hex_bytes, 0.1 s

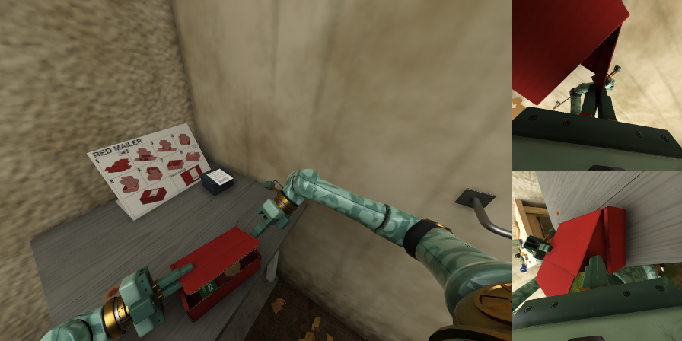R -5 437 311, -65 71 -26, 51 66 55, 0. L -160 430 206, 81 1 59, -33 -82 46, 7. Base. Head -26 34. Camera 556, 0 56 83, 100 0 0

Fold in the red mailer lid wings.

83376375176080B7F8FEF800800800800800800F40800800800800800
